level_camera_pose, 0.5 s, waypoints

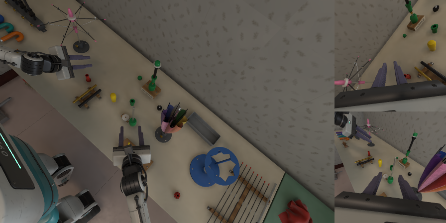R -7 752 232, -8 55 83, 100 0 10, 60. L -235 773 562, 49 63 61, 29 54 -79, 25. Base. Camera 935, 18 90 39, 98 -19 0
R498688308492555583600500510060 L441693391549563561529554421025 B500500500

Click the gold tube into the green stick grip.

L432707380517596523554511417025
